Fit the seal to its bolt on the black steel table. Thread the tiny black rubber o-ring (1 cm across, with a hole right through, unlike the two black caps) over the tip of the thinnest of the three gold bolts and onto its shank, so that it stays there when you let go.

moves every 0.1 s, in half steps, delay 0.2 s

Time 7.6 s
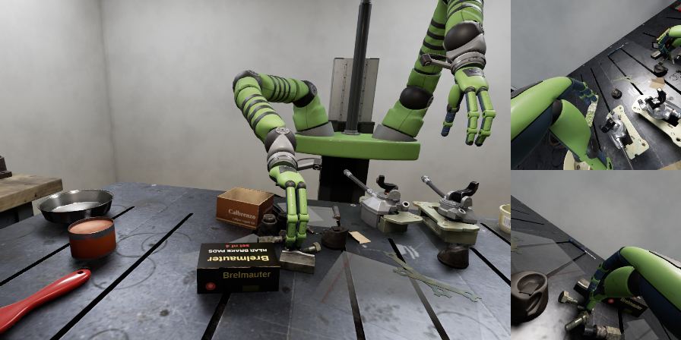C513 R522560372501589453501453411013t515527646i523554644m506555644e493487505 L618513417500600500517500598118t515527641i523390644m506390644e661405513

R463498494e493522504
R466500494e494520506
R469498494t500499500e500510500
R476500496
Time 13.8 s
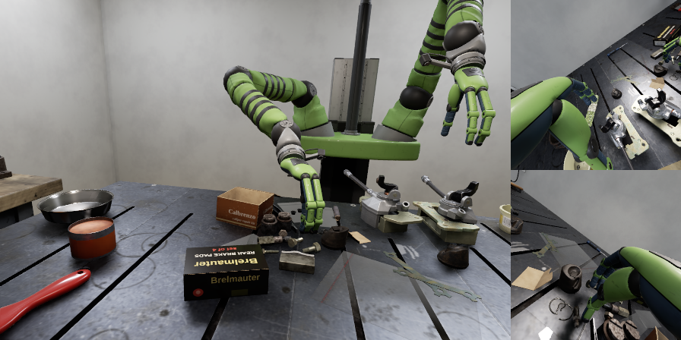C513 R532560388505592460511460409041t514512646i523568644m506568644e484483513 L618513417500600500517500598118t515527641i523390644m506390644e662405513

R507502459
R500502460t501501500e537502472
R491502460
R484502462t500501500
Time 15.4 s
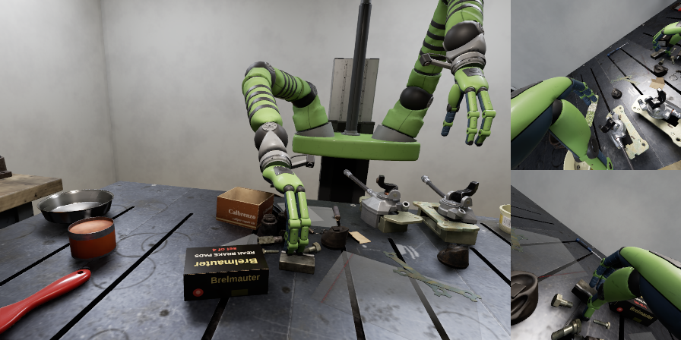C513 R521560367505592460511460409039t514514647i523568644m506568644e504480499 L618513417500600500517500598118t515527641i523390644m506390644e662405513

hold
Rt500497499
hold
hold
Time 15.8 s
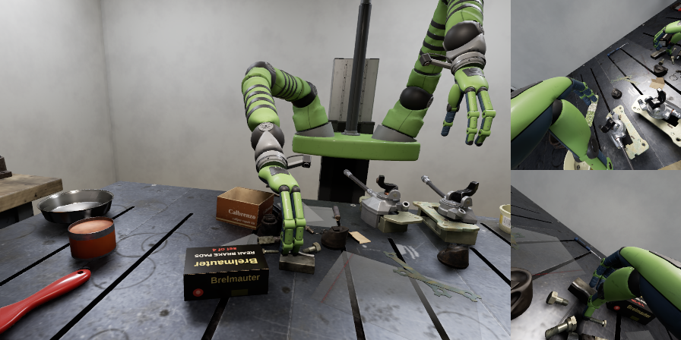C513 R519560367505592460511460409038t515515646i523568644m506568644e504480499 L618513417500600500517500598118t515527641i523390644m506390644e662405513

Rt500495499
hold
hold
R501500504
R500502506t500495499
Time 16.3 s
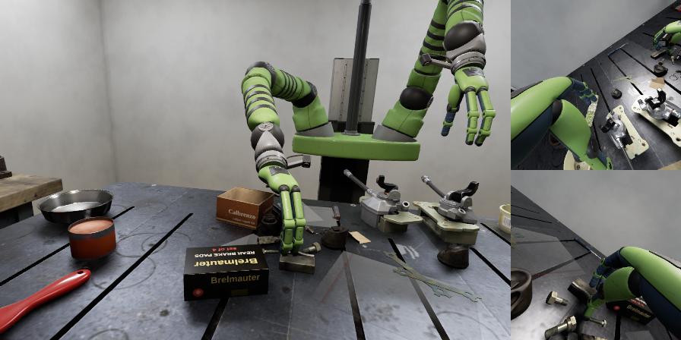C513 R519560367505591460511460409039t515514646i523568644m506568644e504480499 L618513417500600500517500598118t515527641i523390644m506390644e662405513

hold
hold
hold
hold
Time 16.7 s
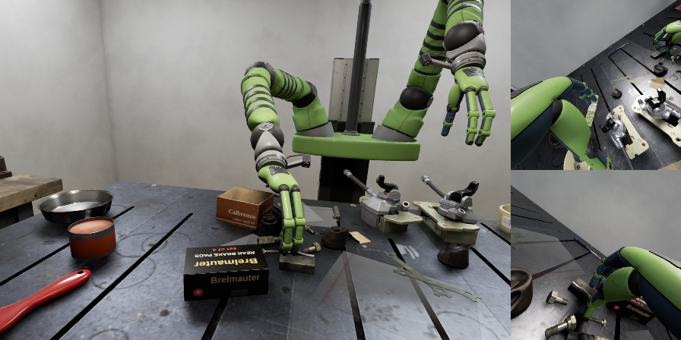C513 R519560367505591460511460409040t515513646i523568644m506568644e503480499 L618513417500600500517500598118t515527641i523390644m506390644e662405513

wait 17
Rt500496500
hold
hold
hold
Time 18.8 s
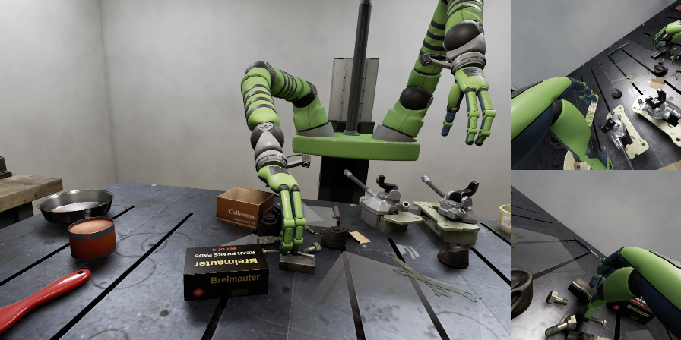C513 R519560367505591460511460409040t515513646i523568644m506568644e503480499 L618513417500600500517500598118t515527641i523390644m506390644e662405513

Rt500498499
hold
Rt501499499
hold
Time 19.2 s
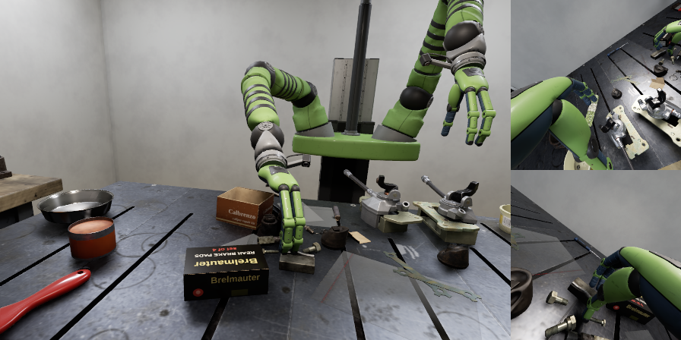C513 R519560367505592460511460409041t515512646i523568644m506568644e503479499 L618513417500600500517500598118t515527641i523390644m506390644e662405513

hold
hold
hold
hold
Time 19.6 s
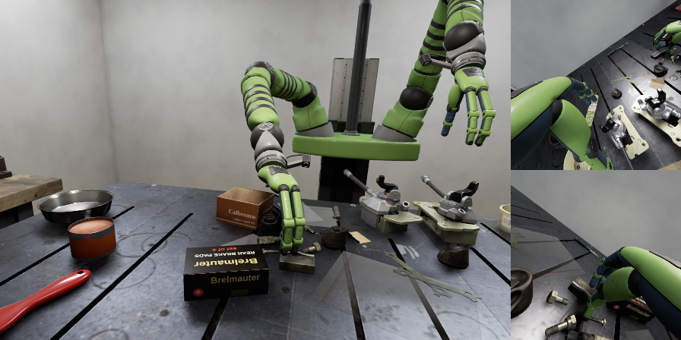C513 R519560367505592460511460409039t516514646i523568644m506568644e503480499 L618513417500600500517500598118t515527641i523390644m506390644e662405513

Rt499496499
hold
hold
hold
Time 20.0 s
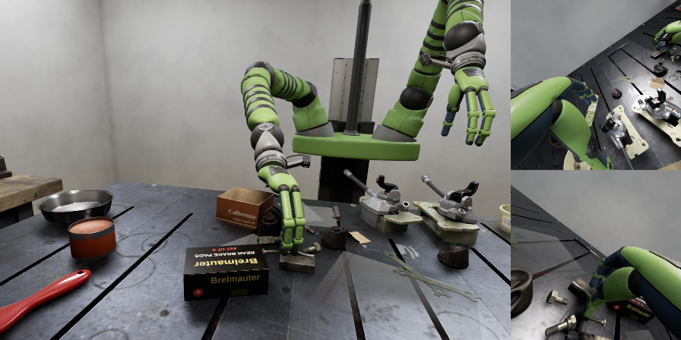C513 R519560367505592460511460409039t516514646i523568644m506568644e503480499 L618513417500600500517500598118t515527641i523390644m506390644e662405513

hold
hold
hold
Rt499496499
Rt499495499
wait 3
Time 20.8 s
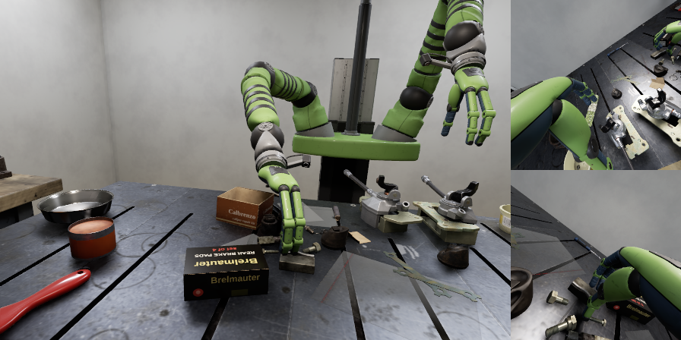C513 R519560367505591460511460409040t515514646i523568644m506568644e503480499 L618513417500600500517500598118t515527641i523390644m506390644e662405513

hold
hold
hold
hold
hold
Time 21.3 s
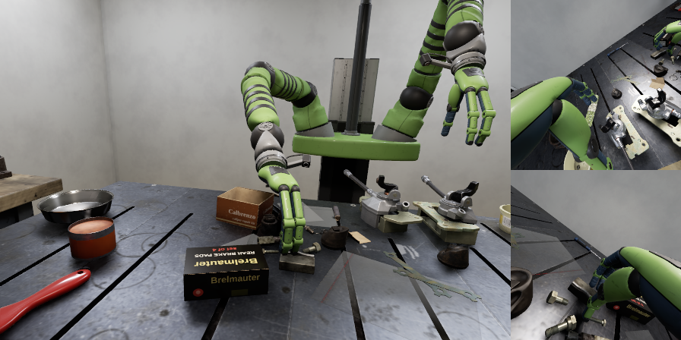C513 R519560367505591460511460409040t514513646i523568644m506568644e503480499 L618513417500600500517500598118t515527641i523390644m506390644e662405513

hold
Rt500497500
R500500503t500496499i500501500m500501500
R501496501
R500490500499502499500
R497484500499514493500
R493480501500526486500t501498500
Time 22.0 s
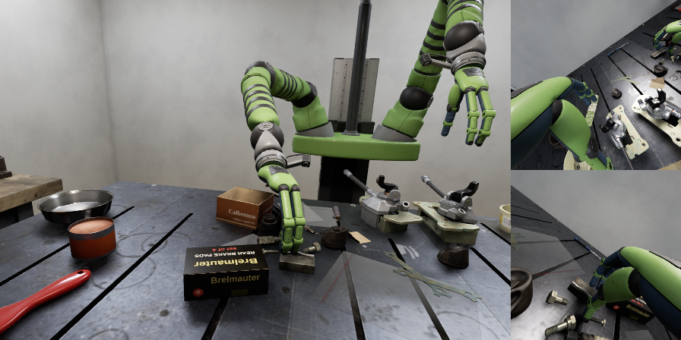C513 R519560367505592460511460409042t515512646i523569644m506569644e503479499 L618513417500600500517500598118t515527641i523390644m506390644e662405513

R492478506500536480500t501500500e472518514
R494478509499538479500t500501500e473516516
R496478510499540479500e476518513
R497478511499540479500
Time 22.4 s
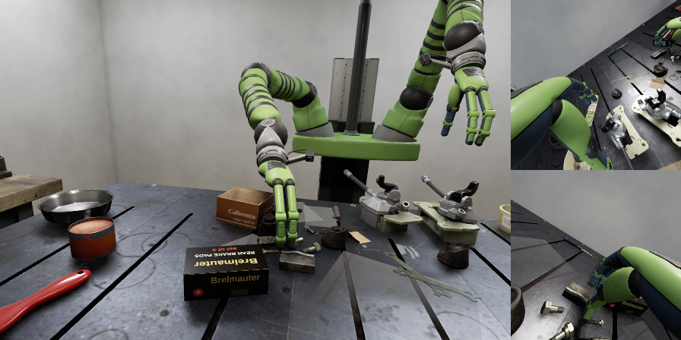C513 R518557367506591459494460409043t515511646i523569644m506569644e501480500 L618513417500600500517500598118t515527641i523390644m506390644e662405513

R500480511499540479500t500501500
R499482513500540480500
R500486511500540480500
R500490508500540480500
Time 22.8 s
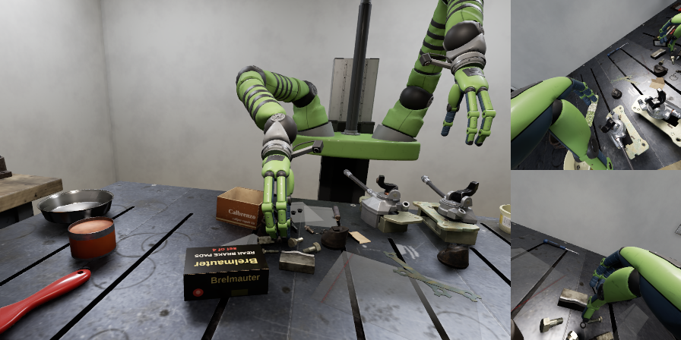C513 R517554369508590457467461414041t515513646i523569644m506569644e496483503 L618513417500600500517500598118t515527641i523390644m506390644e662405513

R497498506500540480500
R499502501499540479500
R497506500499540479500
R497508497499540479500
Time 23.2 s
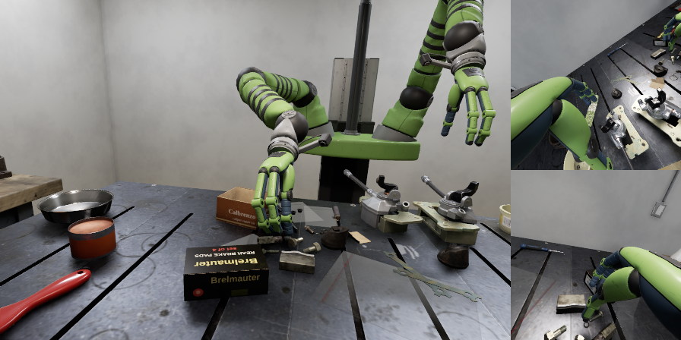C513 R517552370508589455444467424041t515513646i523569644m506569644e496484503 L618513417500600500517500598118t515527641i523390644m506390644e662405513

R496510496500540480500
R496512496501540479500
R496512496501540479500
R497512497500540480500
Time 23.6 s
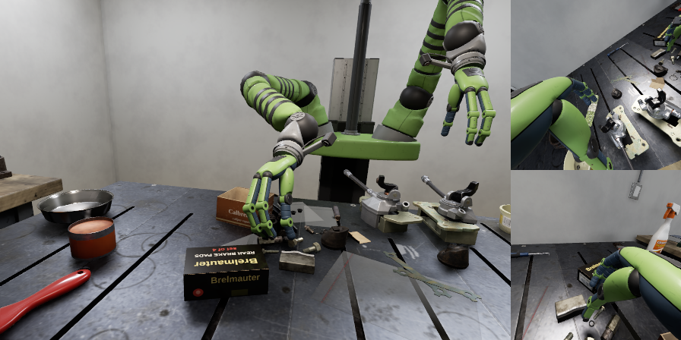C513 R516554369509588453423475441041t515513646i523569644m506569644e500487500 L618513417500600500517500598118t515527641i523390644m506390644e662405513

R496512499500540480500
R497510500499536482500
R499506501499524487500
hold
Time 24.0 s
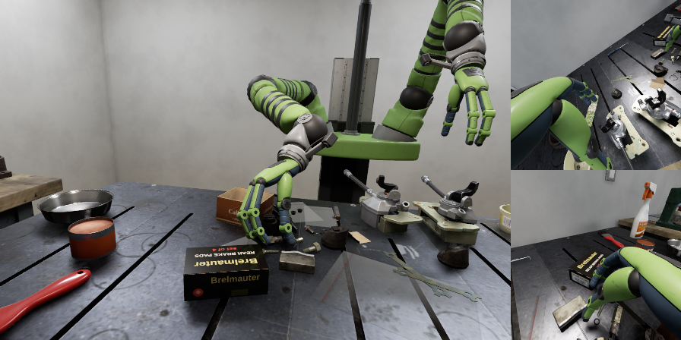C513 R515557368508587451409486461041t515513646i523569644m506569644e506490497 L618513417500600500517500598118t515527641i523390644m506390644e662405513

hold
hold
R496500507501496501500
R492504511500492500500
R487510518500490500500
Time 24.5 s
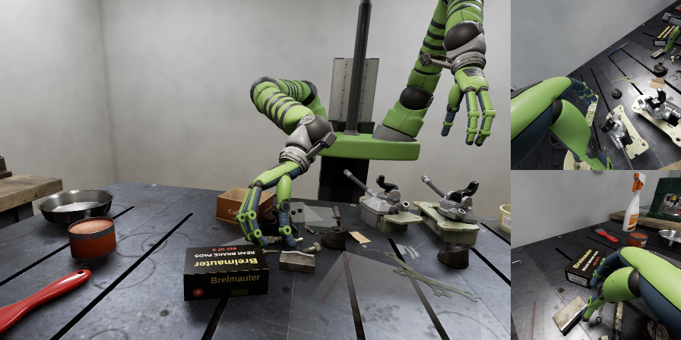C513 R515558368508586450406490468041t515513646i523569644m506569644e509492496 L618513417500600500517500598118t515527641i523390644m506390644e662405513

R490512518500488500500
R492514517500488500500
R494512511500490500500e482514510
R497508508500492500500
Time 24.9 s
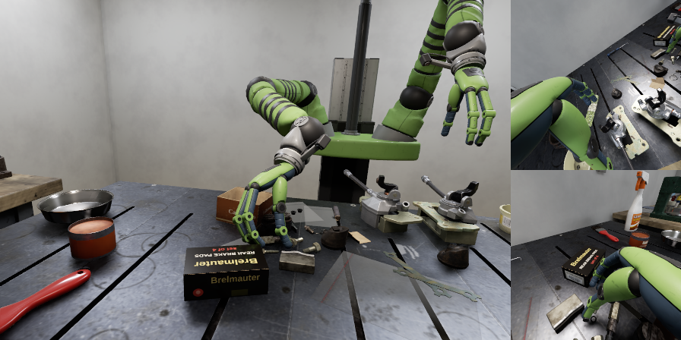C513 R513559370510586450408490463041t515513646i523569644m506569644e504491498 L618513417500600500517500598118t515527641i523390644m506390644e662405513

hold
hold
hold
hold
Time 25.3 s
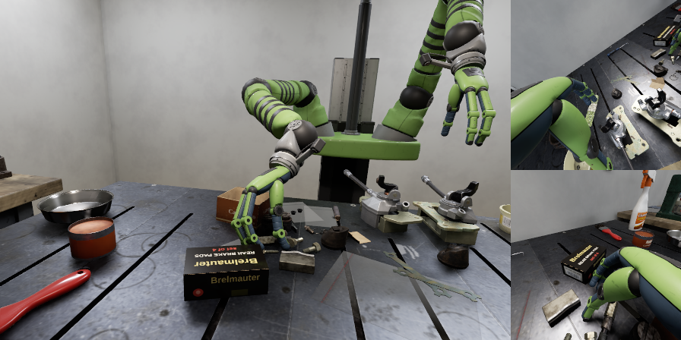C513 R513561371513586451410490458041t515513646i523569644m506569644e501493500 L618513417500600500517500598118t515527641i523390644m506390644e662405513

hold
R499498501
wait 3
R501504501
R503510503
hold
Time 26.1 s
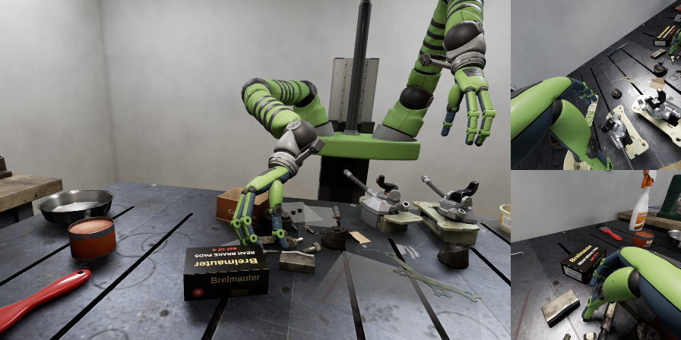C513 R512561371513586451410490458041t515513646i523569644m506569644e501493500 L618513417500600500517500598118t515527641i523390644m506390644e662405513

hold
hold
Rt499499500
R503502503
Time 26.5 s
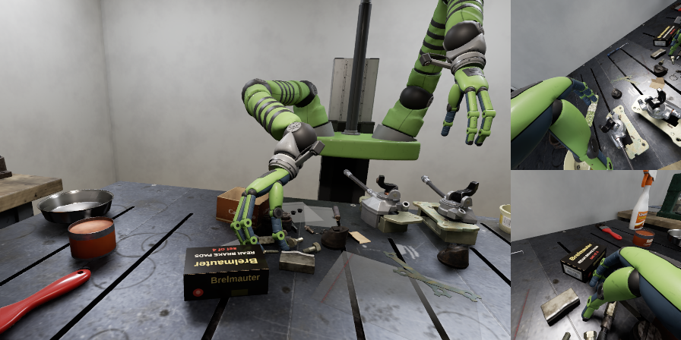C513 R513562371513586451410490458041t516513646i523569644m506569644e501493499 L618513417500600500517500598118t515527641i523390644m506390644e662405513

R506502503
Rt498499500
R508502503
R508502503
R508504503
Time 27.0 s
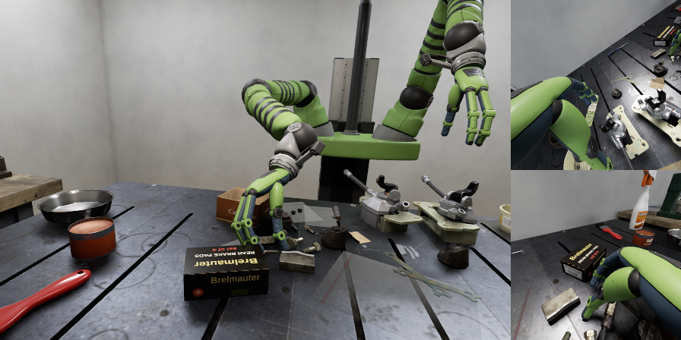C513 R513562371513586451410490458041t516513646i523569644m506569644e501493499 L618513417500600500517500598118t515527641i523390644m506390644e662405513

R506502503
hold
Rt499501500
hold
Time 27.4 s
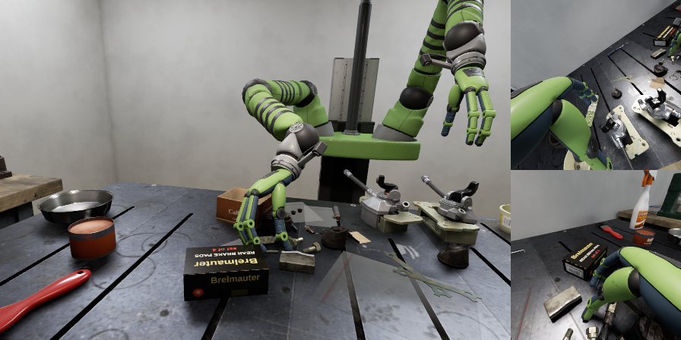C513 R514563371513586451410490458042t515512646i523569644m506569644e502493499 L618513417500600500517500598118t515527641i523390644m506390644e662405513

hold
R506502506t500499500i500495500m500495500
R510502507
hold
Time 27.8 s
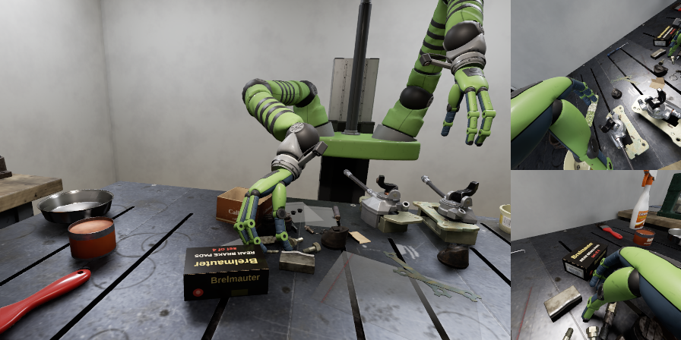C513 R514563371513586451410490458042t515512646i523569644m506569644e502493499 L618513417500600500517500598118t515527641i523390644m506390644e662405513

Rt500508501i500497499m500499499
Rt499510501i500497499m500499499
Rt499511501
Rt499509500i499497499m500498499
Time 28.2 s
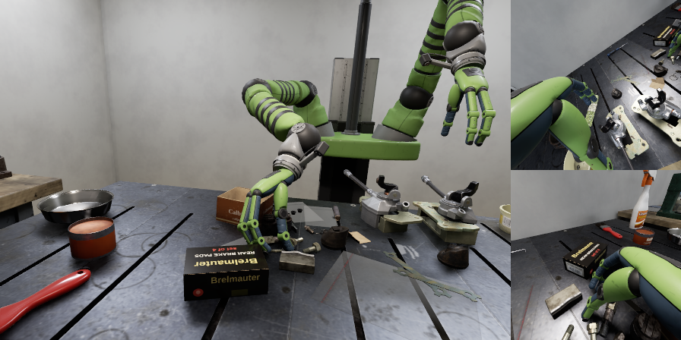C513 R515563372513586451410490458036t516513647i523564643m506564644e502493499 L618513417500600500517500598118t515527641i523390644m506390644e661405513

Rt499509500i499496499m500497500
Rt499497499i500502501m500500501
R500500503t498495499m500501501
Rm500501501
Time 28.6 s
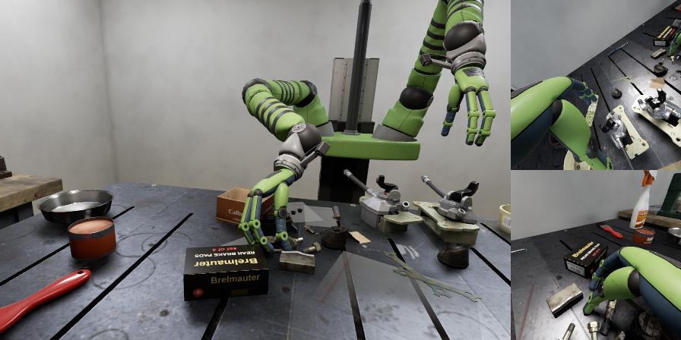C513 R515563372513586451410490458025t516522647i522560642m506563643e502493499 L619513417500600500517500598118t515527641i523390644m506390644e662405513

Rt498496500
hold
hold
R503496503
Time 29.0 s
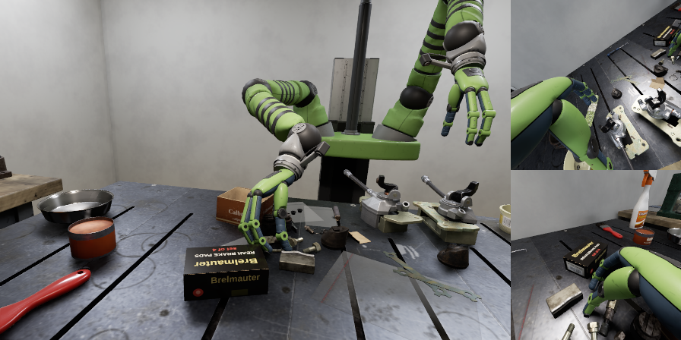C513 R515563372513586451410490458030t515519647i523563644m506564644e502493499 L618513417500600500517500598118t515527641i523390644m506390644e661405513

R503490503t498498499
R503482503
R504476499t499494499i500505500m500504499
R506476491t501495499i500506500m500505499
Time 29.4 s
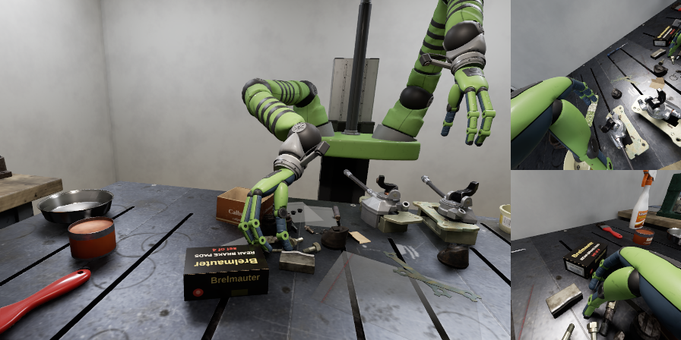C513 R515562372513586451410490458032t515517647i523563644m506564644e501493499 L618513417500600500517500598118t515527641i523390644m506390644e661405513

R510482482t501496500
R511488477m500502500
R513492479
R507494487
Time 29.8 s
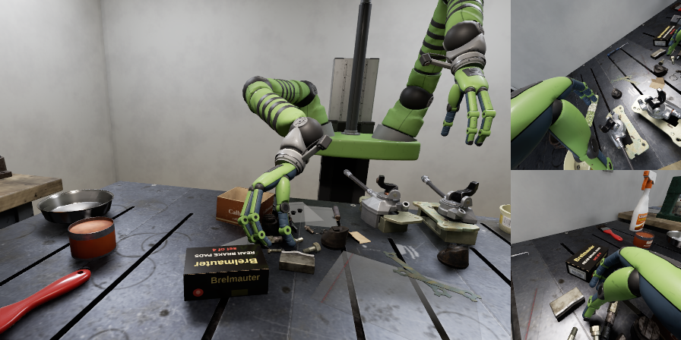C513 R516559371513586451410490458040t515514646i523569644m506568643e503491499 L618513417500600500517500598118t515527641i523390644m506390644e662405513

hold
hold
hold
R501498510500502500500
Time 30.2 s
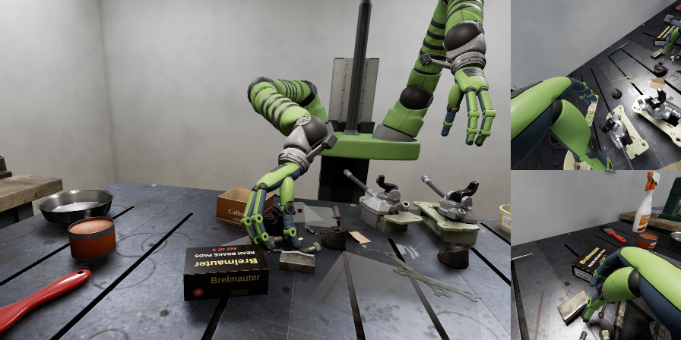C513 R517558367513586451410490458042t515513646i523569644m506569643e506492497 L618513417500600500517500598118t515527641i523390644m506390644e662405513

R504498518500504497500
R504498524501504496500
R506500525
R503502523501502496500
R500504520
